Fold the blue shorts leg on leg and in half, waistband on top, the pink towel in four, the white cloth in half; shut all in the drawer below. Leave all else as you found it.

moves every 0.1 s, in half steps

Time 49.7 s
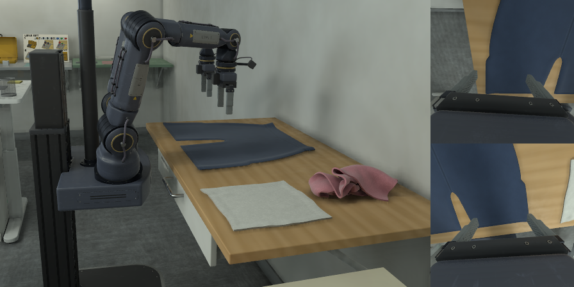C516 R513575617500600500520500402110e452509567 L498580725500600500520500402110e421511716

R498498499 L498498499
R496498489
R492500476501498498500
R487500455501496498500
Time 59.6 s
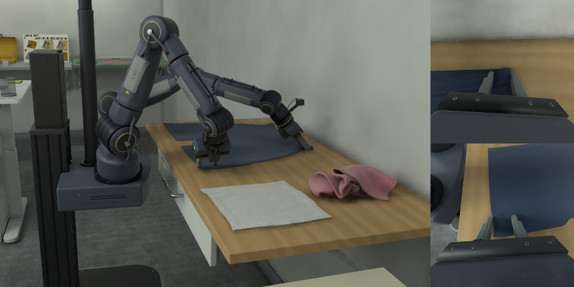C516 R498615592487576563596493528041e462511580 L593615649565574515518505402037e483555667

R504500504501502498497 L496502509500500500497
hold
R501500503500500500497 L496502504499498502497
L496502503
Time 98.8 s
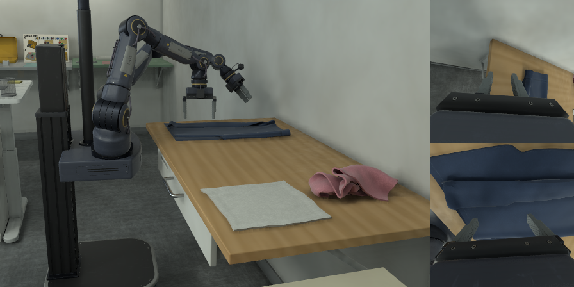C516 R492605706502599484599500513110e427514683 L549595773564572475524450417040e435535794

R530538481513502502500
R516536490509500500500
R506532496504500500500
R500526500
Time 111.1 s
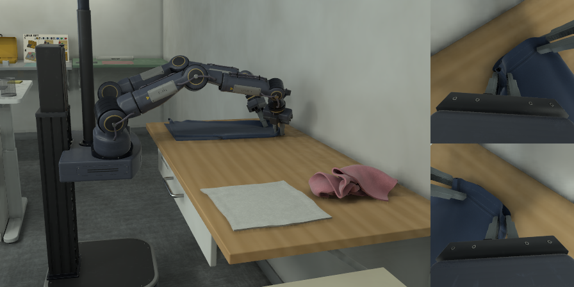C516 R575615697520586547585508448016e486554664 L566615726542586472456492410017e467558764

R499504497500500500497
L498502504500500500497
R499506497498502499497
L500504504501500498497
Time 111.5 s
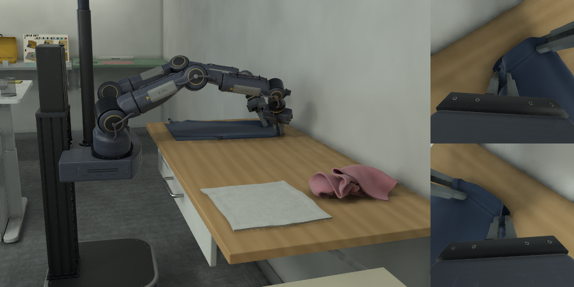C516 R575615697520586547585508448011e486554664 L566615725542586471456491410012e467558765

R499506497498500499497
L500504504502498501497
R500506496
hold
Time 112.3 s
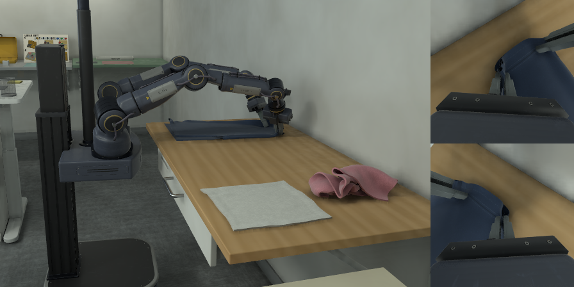C516 R575615697520586547585509448006e486554664 L566615725542586471457491410008e467558764

L496504503
R496506498498500499497 L496504503503500499497
R495506497497500501504 L496504500
R495506497
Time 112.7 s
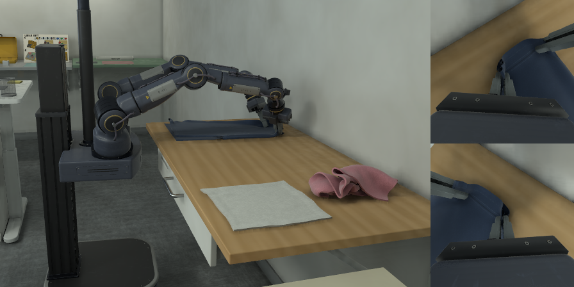C516 R575615698520586547585508448005e485553664 L566615725543586472457492410007e466557764

L497504501
hold
hold
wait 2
R495498497 L495496502
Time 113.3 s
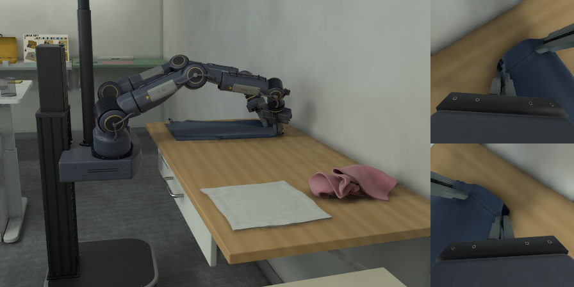C516 R575615698520586547585508448005e485553664 L566615725543586472457492410007e466557764

R492488498499502497500 L493486501
R490476497 L493474501501500498500
R486462497500500496500 L490460502502500496500
R483454498 L485452499503500495500
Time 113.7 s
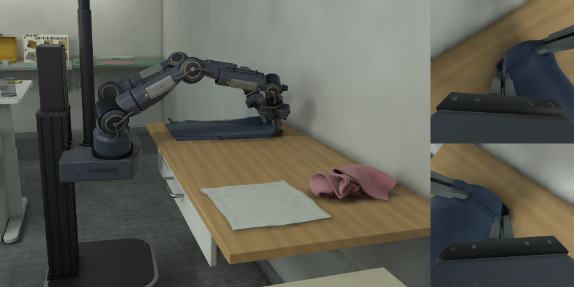C516 R573609697523585547585506447005e482548664 L565609724544586473456494410006e465553765

R481448497503500495500 L483448498501500494500
R478446496502500492500 L481448497501500494500
R476448495502500492500 L478448496502500492500
R474448494502500492500 L474448494503500490500
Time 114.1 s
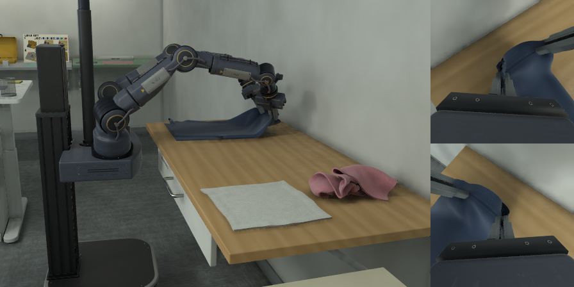C516 R568598697527583548585503447005e476537663 L561598724549583474456497410006e459545767

R473450491502500492500e468460497 L472450493504500493500
R471452490502500492500 L470452492504500493500
R469456491502498492500 L469454491503500490500
R467456490502500492500 L466456492503500490500
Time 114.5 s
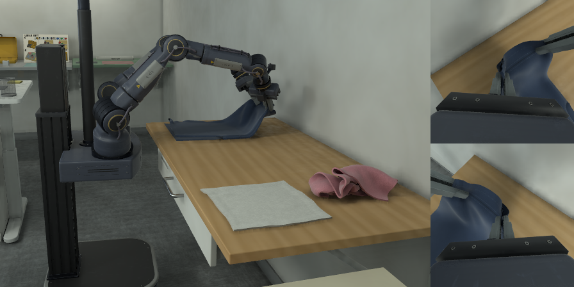C516 R562588695532581550585498448005e467528661 L554588722554580475456502410006e452536768

R465458489503500490500 L464460491503500490500
R462462490503500490500 L462462490503500490500
R461464489503500490500 L461462489503500490500
R463468488502500492500 L462468490504500493500
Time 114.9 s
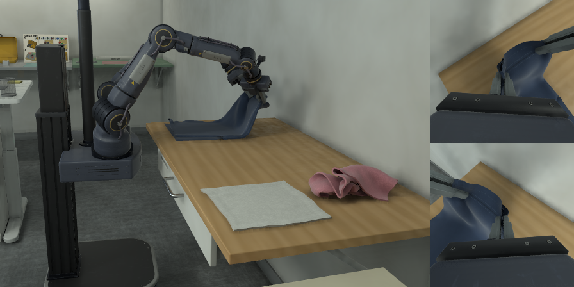C516 R555580692538577552585493448005e457519656 L547580719560577477457507410006e443527769

R467474490501500494500 L466474492504500493500
R474480494501500494500 L474482494e479486507
R479486494 L479486494502500496500
R488494496
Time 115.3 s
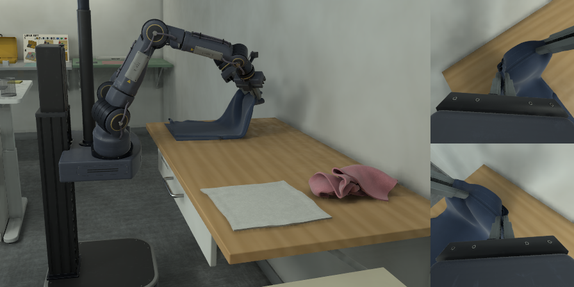C516 R550577691540575552585491447005e450514653 L542577718563575478457510410006e438523770

hold
L497498501
R498498499499500497500
hold
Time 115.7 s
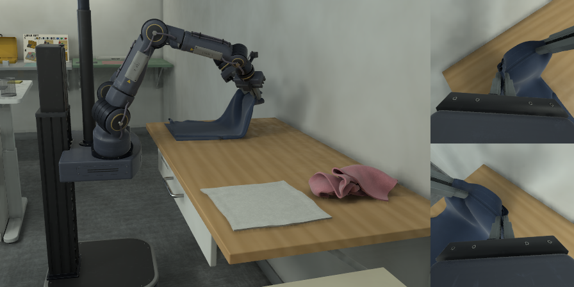C516 R550577691541575552585490448005e450514652 L542577718563575478457510410006e438523770

hold
R497498501500500500500
hold
hold
R497496501
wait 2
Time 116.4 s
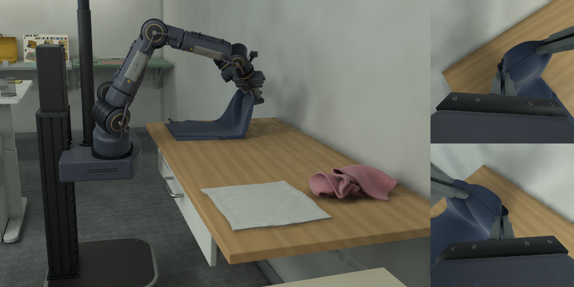C516 R550577691541575552585490448005e450514652 L542577718563575478457510410006e438523770

hold
B497500500
B486499500
B472498500
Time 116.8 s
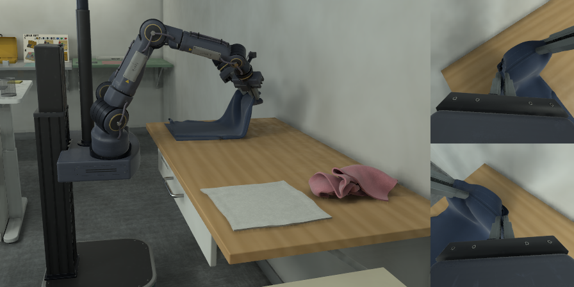C516 R547577690540575552585491448005e447514652 L539577717562575478457509410006e435522769

B459497500
B449496500
B442495500
B441495499
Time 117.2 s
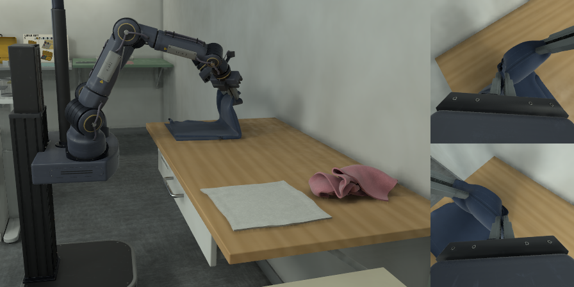C516 R524576684541575552585490448005e427513646 L516576711563575478457510410006e415522764

B445496499
B450496500
B461497500
B473498500
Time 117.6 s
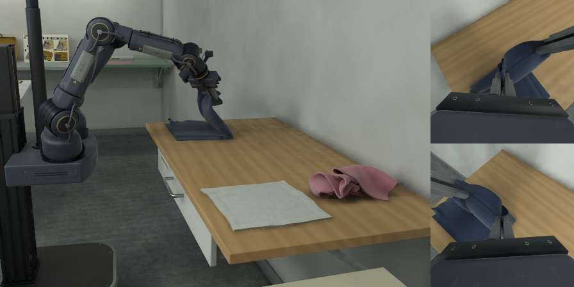C516 R505576678541575552584490447005e407514640 L497576705563575478457510410006e395523758

B488499500
hold
hold
hold
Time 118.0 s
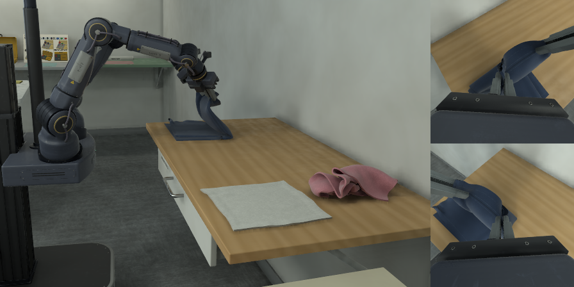C516 R504577678541575552585491447005e404514639 L497577705562575478457510410006e392523757

hold
R496496500
hold
hold
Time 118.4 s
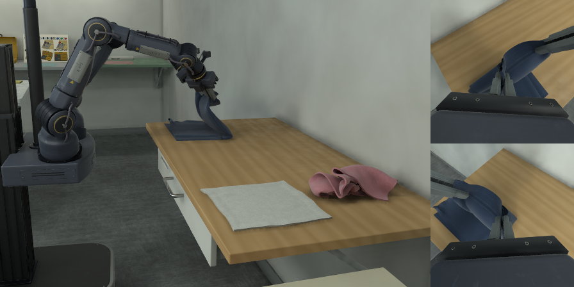C516 R504577678541575552585490447005e404514639 L496577705562575478457510410006e392523757

hold
hold
hold
hold
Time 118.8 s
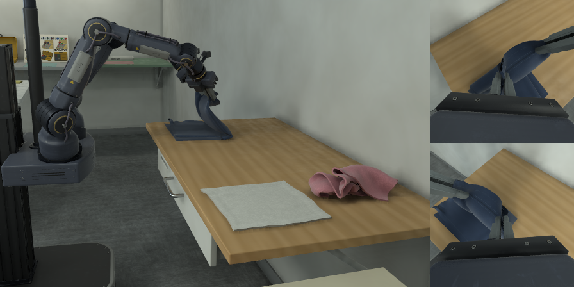C516 R504577678541575552585490447005e404514639 L496577705562575478457510410006e392523757

R494502499500500496500 L494502499502500496500
R488504496501500494500 L488504496501500494500
R483508494503500490500 L482508496503500490500
R479512494504500487500 L480512495504500487500
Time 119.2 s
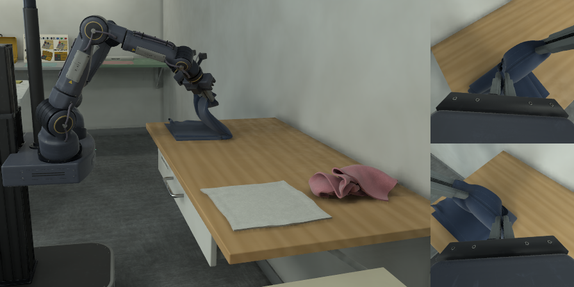C516 R502579677545572553584486447005e402512637 L494578704567572479458513410006e390521757

R477518493505500485500 L479518494506500483500
R475522492504500482500 L475522492507500481500
R473524491505500480500 L472524493505500480500
R473524491505500480500 L474524494505500480500
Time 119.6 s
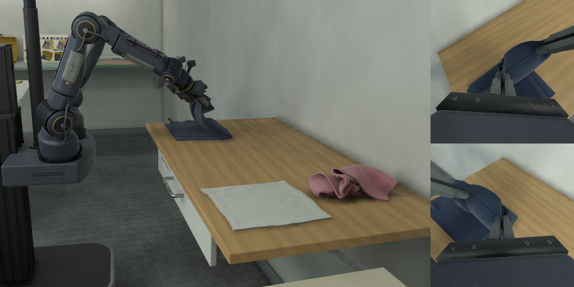C516 R497584676554562556581477447005e397510629 L489583703576562482460523411006e384516752

R478522491504500482500 L478522496506500483500
R480520495504500484500 L479522496504500487500e487486462
R480520495503500486500 L479522496504500487500e497496483
R478522496504498484500 L478526496504500487500
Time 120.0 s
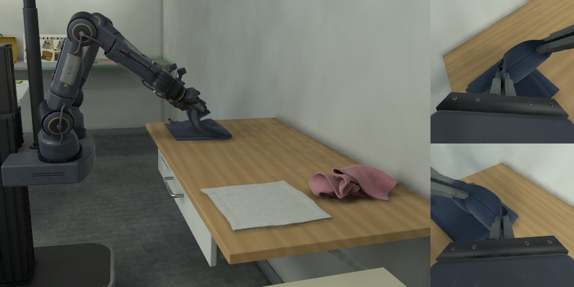C516 R493588674561554558578470446005e396511620 L485589701582555484463531412006e380512744

R478526496504498482500 L479526494504500484500
R480526495504500484500 L482524496504500482500
R481526497504500488500e511502514 L484522496504500484500
R483526498504500488500e510494556 L484520496504500487500
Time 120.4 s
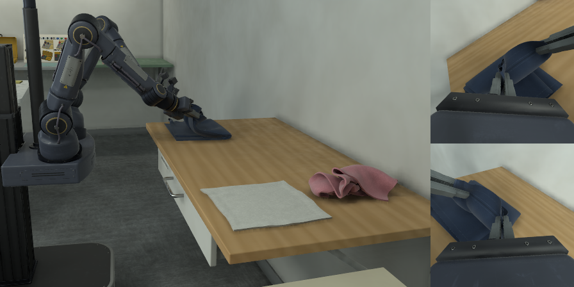C516 R489595673566546560575464445005e398513617 L481594700588545486467537413006e385516748

R486520497504500488500e512490589 L486518497504500488500
R488516496502500487500e512494606 L486518497503500490500
R490514497502500487500e514504610 L487518498503500490500
R491514496503502490500e514512597 L490516497503500490500
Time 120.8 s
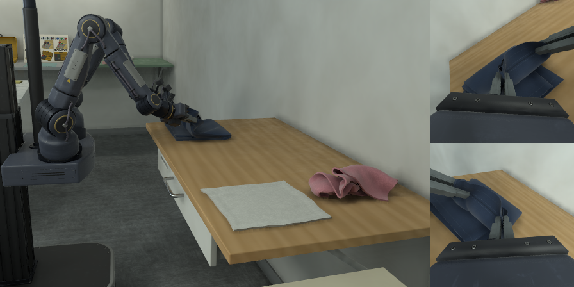C516 R486599673569539561572459444005e400512638 L479599700591539486470541414006e390518749

R493510496502502492500e513516576 L492510498502500492500
R495504497e509512545 L492506498
hold
L498498499
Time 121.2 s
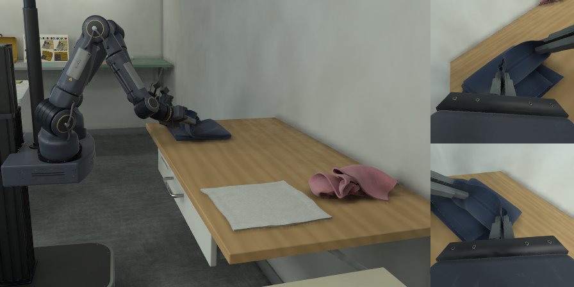C516 R486600672570537561571458443005e401513648 L478600699592537487471542414006e392520748

hold
hold
R498498499501500498500
R498498499501500498540 L497498501500500500539
hold
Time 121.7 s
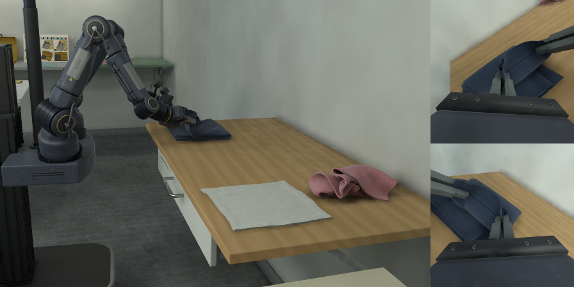C516 R486600672571536561571458443005e402514648 L478600699592537487471542414011e392520748

hold
hold
hold
hold
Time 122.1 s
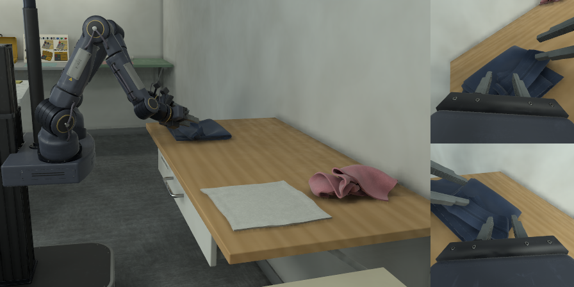C516 R486600672571536561571458443045e402514648 L478600699592537487471542414045e392520748

hold
hold
hold
hold
R494498499 L495500497
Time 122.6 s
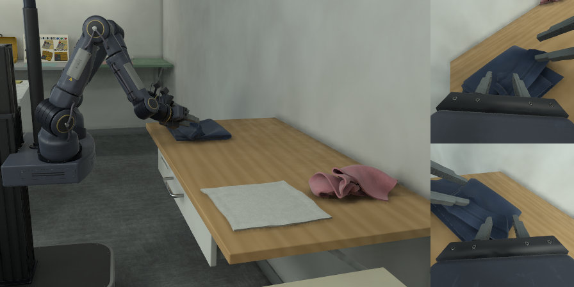C516 R486600672571536561571458443045e402514648 L478600699592537487471542414045e392520748

R487500498 L488500496
R478500496499500502500e488496501 L479500492
R468500493e482492504 L470500489499500502500
R459500488498500504500e479490505 L459500488
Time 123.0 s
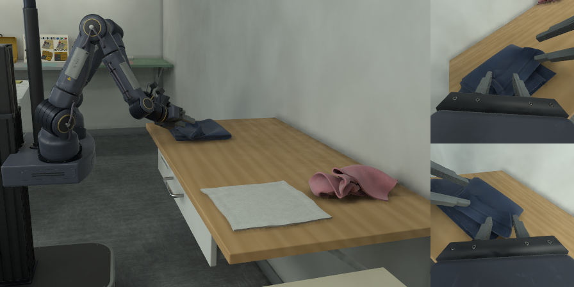C516 R480600671570537561571458444045e399512648 L473600698592538487470542414045e391519748

R457500488e477490506 L454498488498500504500
R455500487499500506500e475490505 L453498490499500506500
R456498485498500508500e468490506 L453500492498500508500
R458492481496500512500e459484493 L453494495496500512500
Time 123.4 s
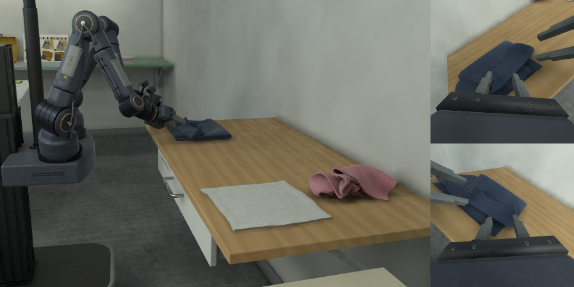C516 R471600667568542560573461444045e393510649 L463600695590542486468539414045e386516747

R460486478495500515500e446480464 L453488499495500515500
R463480475495500515500e442478446 L456480503495500515500
R469480473496500513500 L460480504497500514500
R476482477496500512500 L468480506497500510500
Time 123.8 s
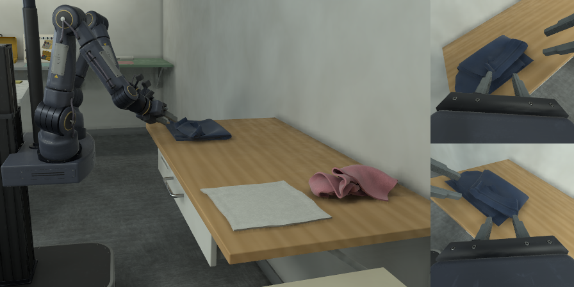C516 R464596662563551558577467445045e381505639 L454596696585551485464533413045e375511750

R486486484498500508500 L477486506498500508500
R492490489 L487490504499500506500
R496494496499500502500
L497498501
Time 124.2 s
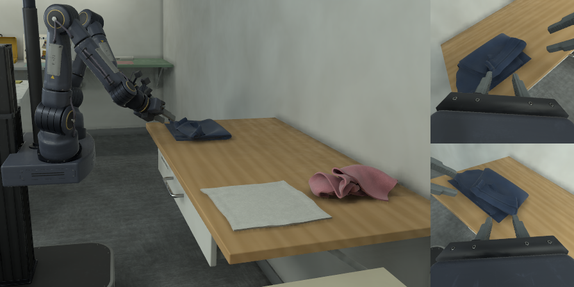C516 R463595660562553558578469446045e376504633 L452595697583554484463531412045e369509751

hold
hold
R500498496501502503525 L502496501499496502540
R503496490500504504500 L504494500496492504500
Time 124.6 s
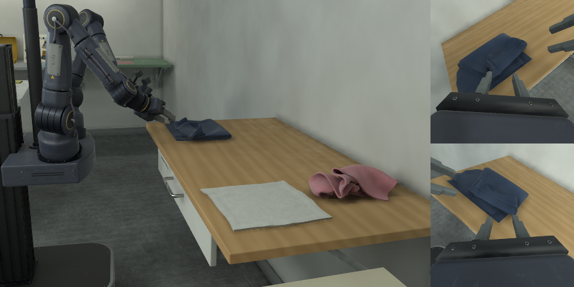C516 R463595659561554557578470445045e376504633 L452595697583554485465530411045e369509751

R508492484500506509500 L512492499493490510500
R510488480500508513500 L517490497491486513500
R513488475501510516500 L521490497489482517500
R515488470500512518500 L526490497487480518500
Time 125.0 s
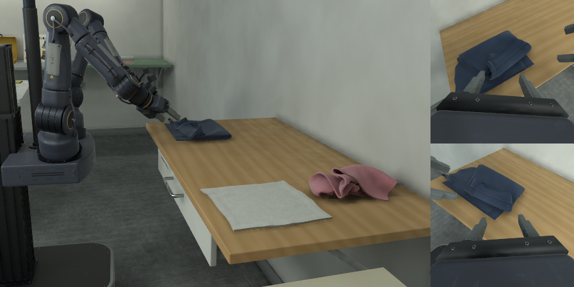C516 R466593655559560554577479440070e375504635 L457593696578562490473520406084e370509750

R516488468499514520500 L531492496487480518500
R515486470499514520500 L531496496488480519500
R514486471500512518500 L532496494487480521500
R513488473500512518500 L534496495486480520500
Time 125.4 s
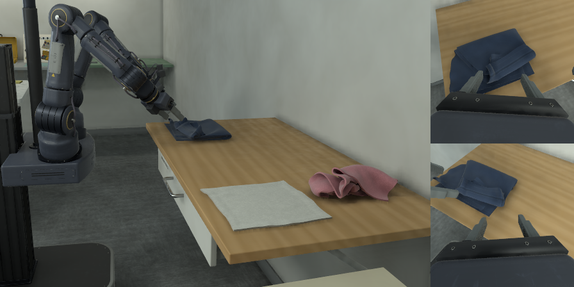C516 R469590648555569548573489433070e377505642 L464592695569572495485507401085e375511748

R514486471500514518500 L536500496486480520500
R513486473500514518500 L537500494487480518500
R513488473500512518500 L538500492488480519500
R513488473497514519500 L541502494490480520500
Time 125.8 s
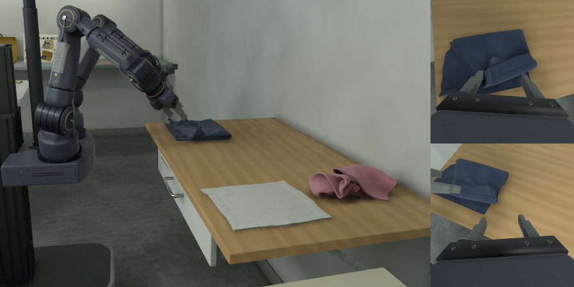C516 R473588642549576542567499425070e381506648 L473592694558581497500497400085e384515746

R514486471493518519500 L548506493494480521500
R515486470490520520500e531520549 L555508492496482525500
R516486468488520519500e537524547 L563512491498484526500
R516486468488520519500 L567516491498484526500
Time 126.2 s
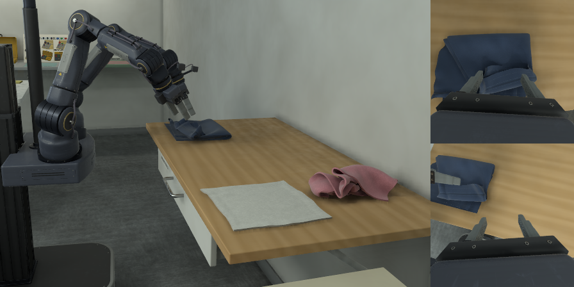C516 R476585635543585530555502416070e388510658 L485595692542591502514495401085e399524740

R513486469488520519500 L563518489499484524500
R511486470487520521500 L559518489499482524500
R510490476487520521500 L548520493499482524500
R508494479488520519500 L533520496499484524500
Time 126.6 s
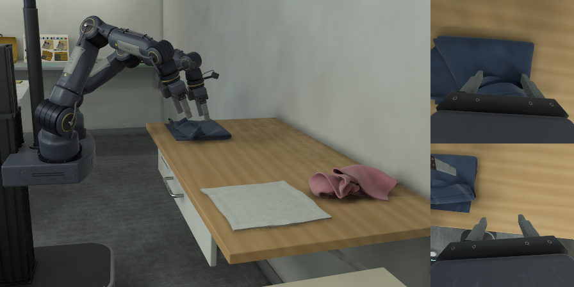C516 R479583629532593516541501409070e395515664 L497600690523597505527499404085e414540727

R504494484490516515500 L517524497498490517500
R502496487493512514500 L504530500499494506500
R500498491496510513500 L500534500
R502500492496508512500 L502540501500498500500
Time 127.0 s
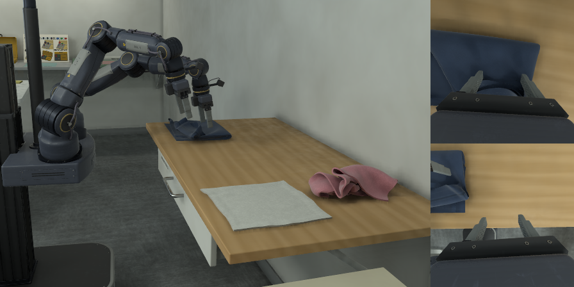C516 R480583626523597508532500405070e402519666 L499607689517598505531500405085e419550722

R501498494496506512500 L501538503
R499498497496506509500 L499530502
R496498498496506507500 L496516500
L490504497
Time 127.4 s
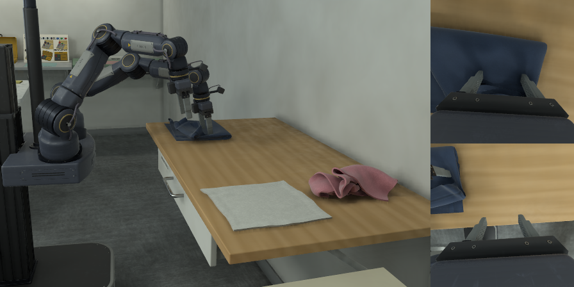C516 R480582625517598505528500404070e405522667 L499613689516599506532500405085e420551723

L482498496
R497498501500500500500 L475498492
L466498492
L460496491
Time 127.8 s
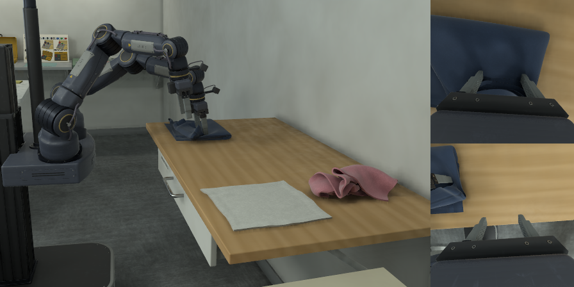C516 R480583625517598505528500404070e406522667 L493613688517598506532500405085e417547725

L456498489
L454498488
L453498488
L454498488
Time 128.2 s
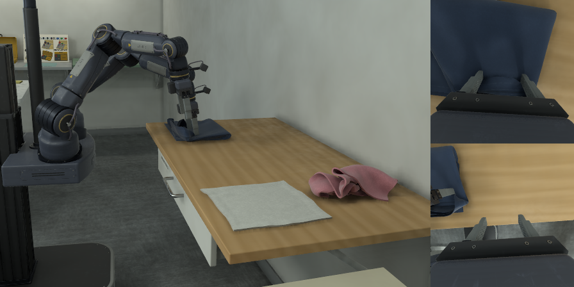C516 R480583625517598505528500404070e406522667 L484613685517598506532500405085e413539728

L456498489
L458498490e487484512
L461498489
L461498489
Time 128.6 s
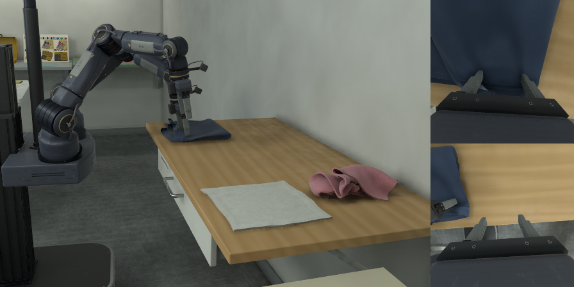C516 R480583625517598505528500404070e406522667 L475613683517598506532500405085e409535730

L459496488
L458496490
L461494489
L462494490
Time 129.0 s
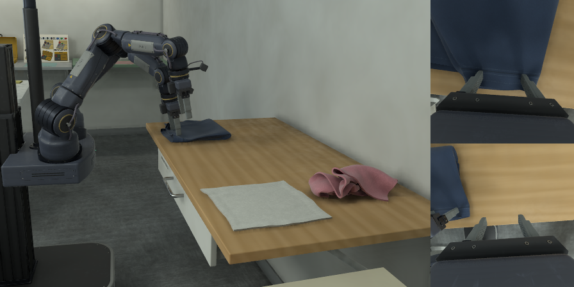C516 R480582625517598505528500404070e406522667 L467612680517598506532500405085e406530730

L466494492
L471492495
L478486496
L483480498
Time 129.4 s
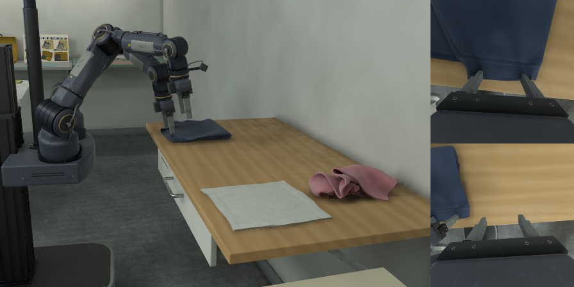C516 R480582625517598505528500404070e406522667 L462610679517598505532500405085e402527731

L486466502
L486452506
L487446507
L492450507
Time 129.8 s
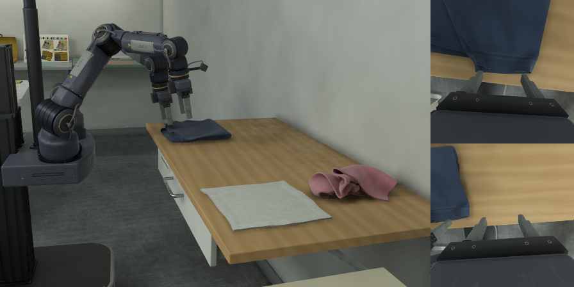C516 R480582625517598505528500404070e406522667 L459600680517598505532500405085e398523732

L495458506
L496470504
L496484503
hold
